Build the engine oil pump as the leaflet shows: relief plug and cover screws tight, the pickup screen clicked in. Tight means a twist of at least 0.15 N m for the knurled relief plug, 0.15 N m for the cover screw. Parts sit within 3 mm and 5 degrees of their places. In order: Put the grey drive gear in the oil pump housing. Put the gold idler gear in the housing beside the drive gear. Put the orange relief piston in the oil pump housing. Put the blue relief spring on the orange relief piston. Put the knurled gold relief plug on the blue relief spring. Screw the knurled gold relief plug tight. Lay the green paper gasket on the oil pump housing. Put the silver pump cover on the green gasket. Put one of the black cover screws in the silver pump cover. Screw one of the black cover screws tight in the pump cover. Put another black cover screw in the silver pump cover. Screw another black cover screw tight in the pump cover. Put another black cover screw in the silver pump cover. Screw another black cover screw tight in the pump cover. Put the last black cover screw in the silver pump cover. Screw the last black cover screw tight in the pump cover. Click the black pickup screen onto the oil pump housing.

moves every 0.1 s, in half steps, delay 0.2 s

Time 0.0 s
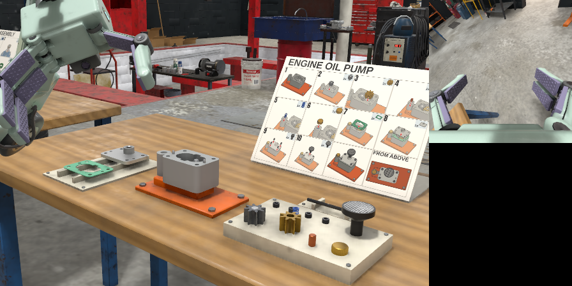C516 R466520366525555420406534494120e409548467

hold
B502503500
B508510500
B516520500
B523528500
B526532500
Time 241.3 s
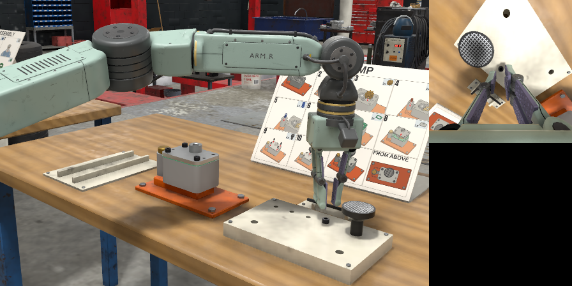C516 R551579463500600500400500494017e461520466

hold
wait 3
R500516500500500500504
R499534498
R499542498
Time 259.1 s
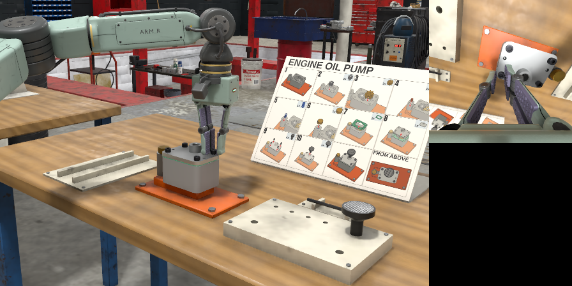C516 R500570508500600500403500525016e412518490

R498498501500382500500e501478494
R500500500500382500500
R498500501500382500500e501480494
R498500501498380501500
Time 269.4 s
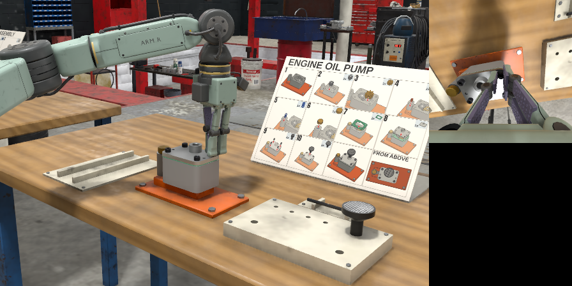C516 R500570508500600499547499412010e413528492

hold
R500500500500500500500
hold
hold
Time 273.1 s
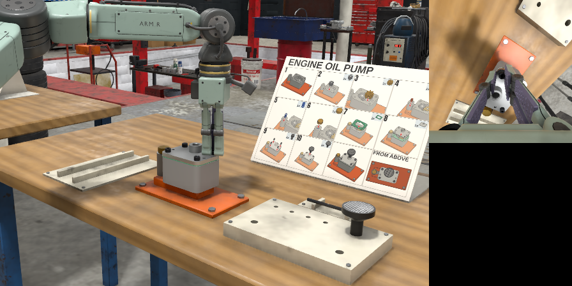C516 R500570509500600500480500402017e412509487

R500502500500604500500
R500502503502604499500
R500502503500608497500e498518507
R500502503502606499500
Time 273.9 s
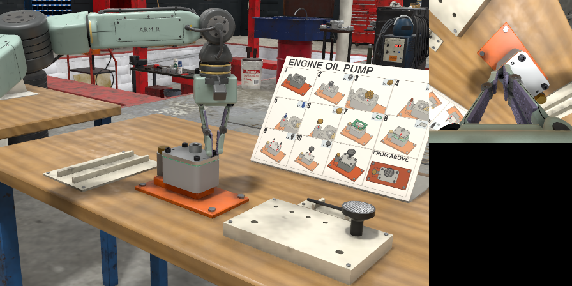C516 R500570508500600500401500510010e412517489

R500502503500606497500e498514504
R500502503502606499500
R501502502502606499500e500512503
R501502502500604500500
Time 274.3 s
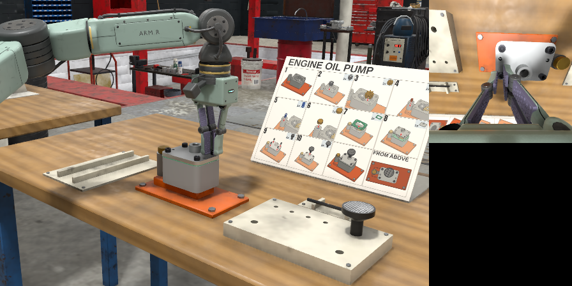C516 R500570508500600500437500577010e412520490

R501502502500594500500
R501502502500578497500e497508503
R501502502500570497500
R501502502499570498500
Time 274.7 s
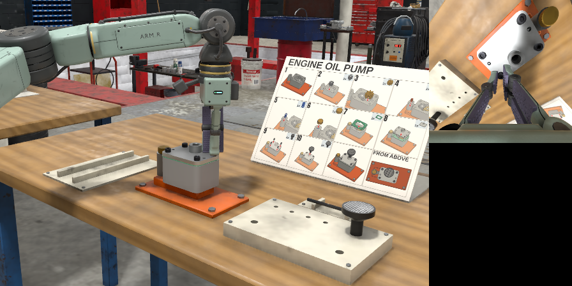C516 R500570508500600500499500600010e412522491

R501502502500568500500e500504500
R501502502502570499500
R501502502502568499500
R501502502499568498500
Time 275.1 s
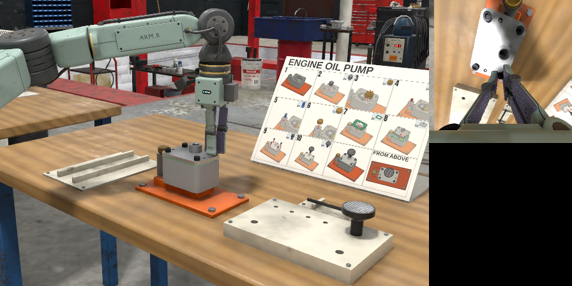C516 R500570508500600500548500588010e412523491

R501502502499568498500e498506501
R501502502499570498500
R501502502502570499500
R501502502502570499500e497502500
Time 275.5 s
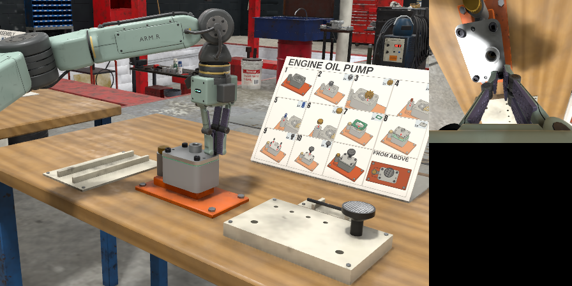C516 R499570508500600499585501553010e413525491

R501502502500568497500
R501502502499568498500
R501502502500568500500
R501502502500570500500e500502500
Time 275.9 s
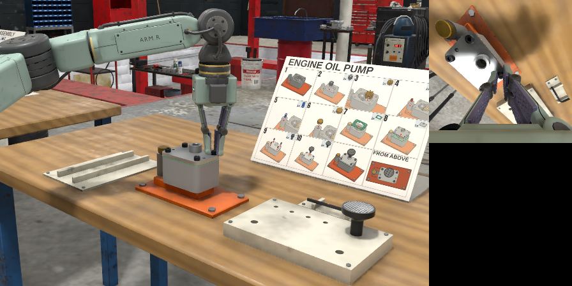C516 R500570508500600500600500505010e413526492

R501502502500570497500
R500502503500570497500
R500502503500570500500e500504500
R501504502500566500500
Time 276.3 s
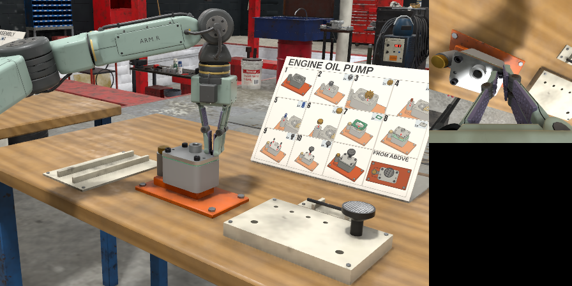C516 R500570508500600500590499456009e413528492

R501504502502550499500
R500500500500500500500
hold
hold
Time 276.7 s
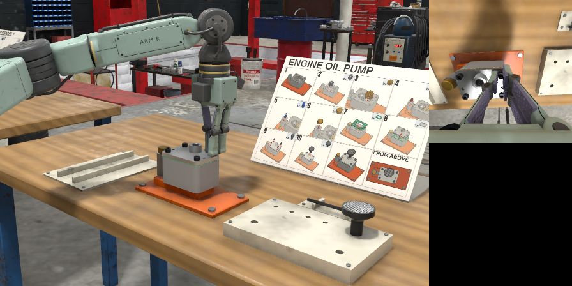C516 R500570508500600500574500433009e413528492

hold
hold
R500500500500498500510
R500500500500498500508
hold
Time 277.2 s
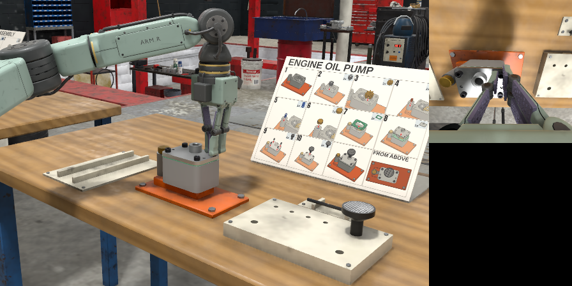C516 R500570508500600499577500436009e413528492

hold
hold
hold
R500480500
R503456497502502499500e506472495
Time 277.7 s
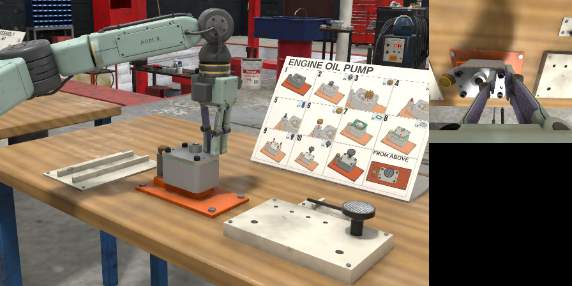C516 R500570508500600499577500436017e413528492

R521436478508504494500e506464492
R540434457516506487500e508462491
R561458432524508478500e508476494
R575484415530512473500e509490495
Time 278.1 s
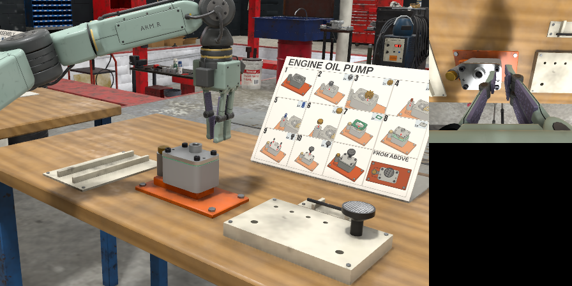C516 R504558504505600505575500434017e415522490

R580500409530512470500e519494495
R582500410529512469500e525492493
R580500412529512469500e534494491
R584502406529514469500e544496487
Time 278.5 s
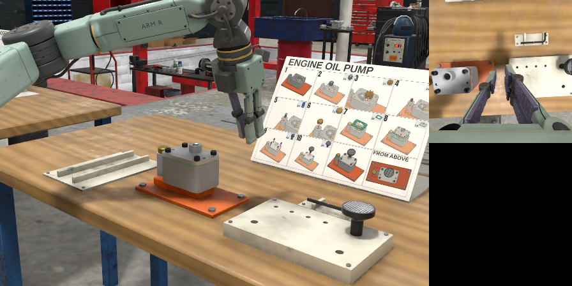C516 R520556485526593525569500428017e418519489

R584502406528514467500e551496484
R582500407526512466500e556496480
R580500409525512464500
R580506409525512464500
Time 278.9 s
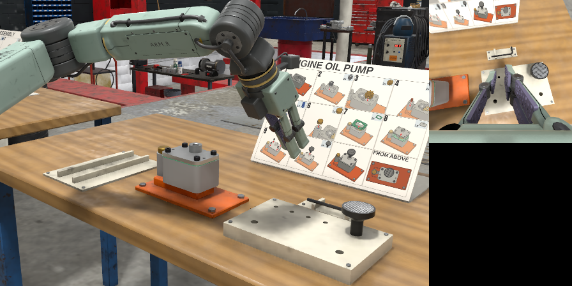C516 R538556465549577540562500422017e429518485

R571532422522512470500
R554558440517510476500
R531566465510504487500
R513558487505502493500
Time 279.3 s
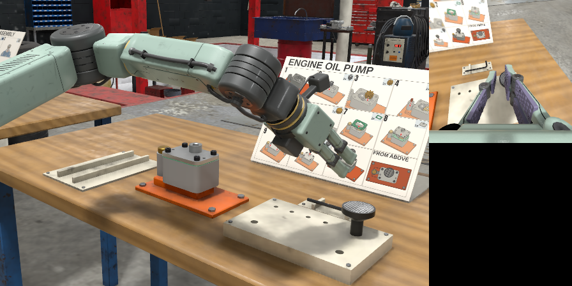C516 R553562448568558545555500417017e443523480

R503534500
R500514503
hold
hold
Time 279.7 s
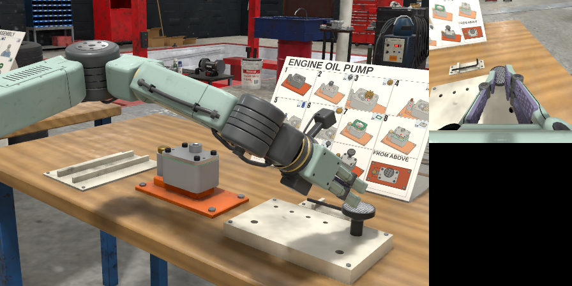C516 R554570447570554546555500416017e445527480

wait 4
R501506502500500500540
R503510503500500500540
R504514505500498500540
R504512505500498500540
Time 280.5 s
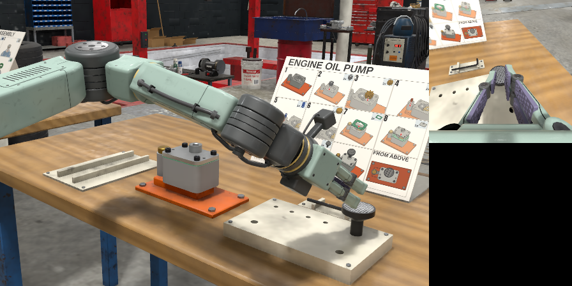C516 R554571447570555546555500416019e445528480

R505512503500500500540
R507512505500500500533
R508516506
R511520507
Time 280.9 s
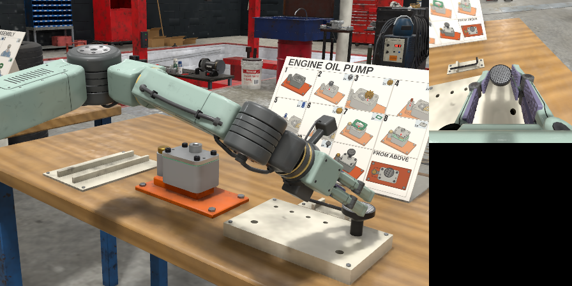C516 R556574448570555546555500417052e446530480

R515522509e506508498
R517522512e506508498
R519522513e506510498
R517520512
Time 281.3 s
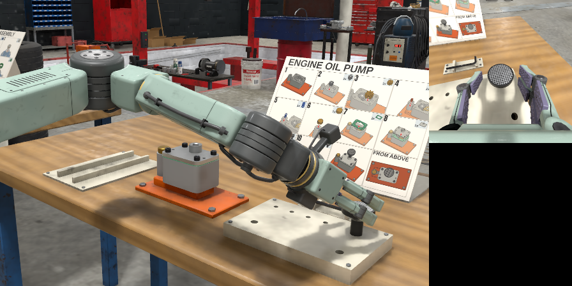C516 R558578450570555546555500417072e448532479

R511512507
R503504503
R500500500
hold
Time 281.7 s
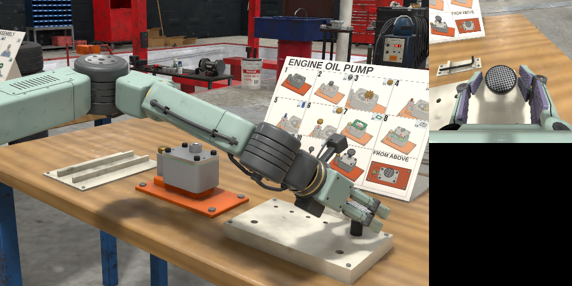C516 R561581452570555546555500417072e448533479

hold
R500500500498500501468
hold
R500500500500500500500
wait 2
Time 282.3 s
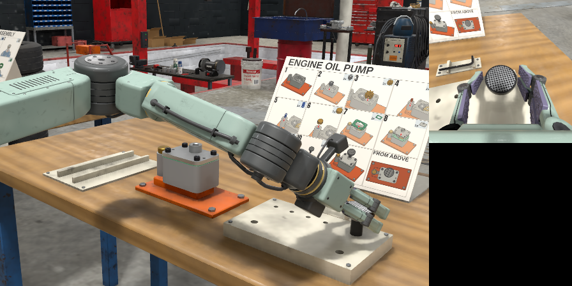C516 R561581452570555546555500417064e448533479

hold
hold
hold
hold
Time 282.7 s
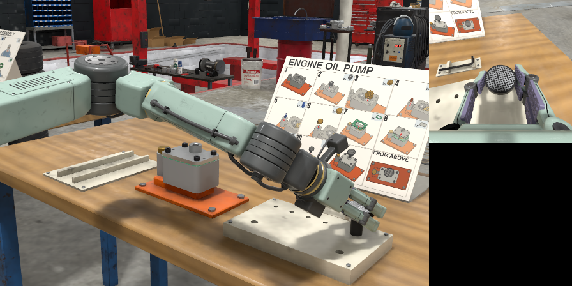C516 R561581452570555546555500417054e448533479

hold
R500480500
R501458502
R500426503
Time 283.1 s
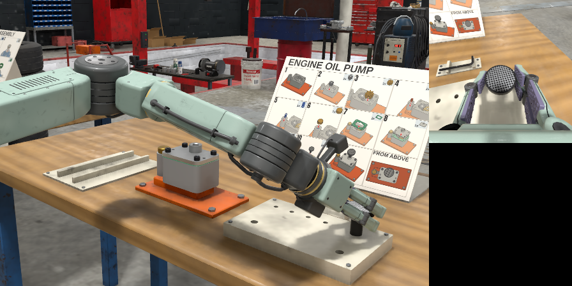C516 R561581452570555546555500417053e448533479

R497404505
R483396514
R466400531e449442516
R442426550
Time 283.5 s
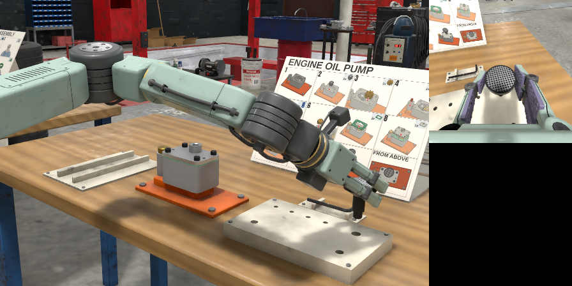C516 R561565452570555546555500417053e445524479

R424458565
R413482576
R411494578
R411498578
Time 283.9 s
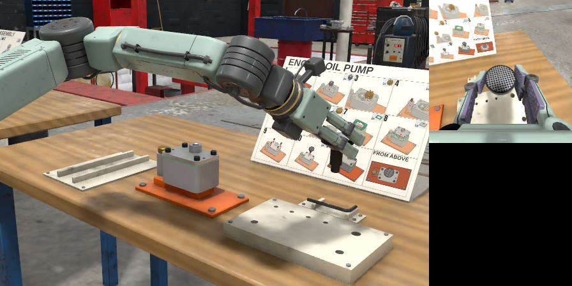C516 R547551463570555546555500417053e426518486

R411498578500500500500e380506520
R411498578e378506512
R411498578e379510503
R413498576e383514495
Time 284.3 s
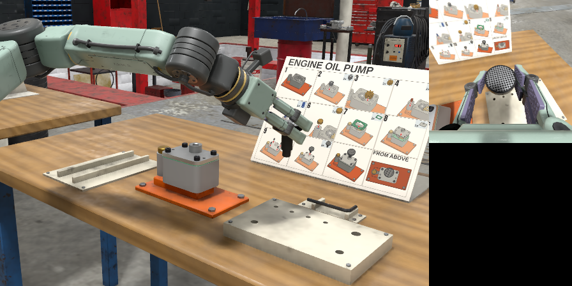C516 R528550480570555546555500416053e400519491

R411498575e386514487
R411498578e388516480
R411496578e393516473
R413498574e402516469
